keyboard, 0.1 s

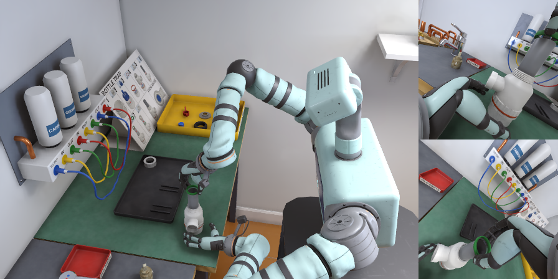R -54 809 839, 4 100 3, -83 2 56, 34, tips 12 12 104, 17 60 105, 4 58 106. L -35 964 806, -45 32 84, 88 0 47, 80, tips 13 7 104, 17 -86 105, 4 -85 105. Base. Camera 991, 0 60 80, 100 0 0

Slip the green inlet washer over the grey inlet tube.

R> f1 s1 x15
